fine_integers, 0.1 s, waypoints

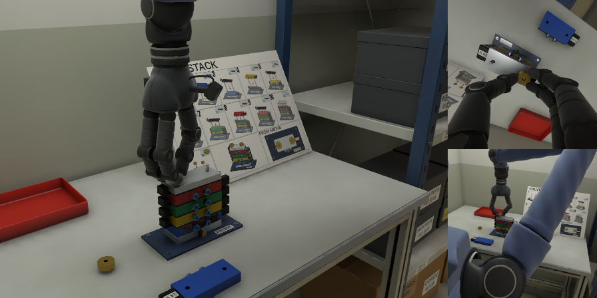R 643 -111 140, 0 0 -100, -24 97 0, 15, tips 0 -19 176, 15 18 178, -15 18 177. Base. Camera 152 331 427, 61 -71 -36, -76 -65 0
64310,-11111,13970,3826,-31177,-44,1498,0,-1933,17609,1517,1848,17775,-1517,1783,17730,0,0,0

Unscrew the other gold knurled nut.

64491,-11056,14138,13026,-28597,23,91,0,-290,16931,1517,443,17306,-1517,649,17349,17,15,-3
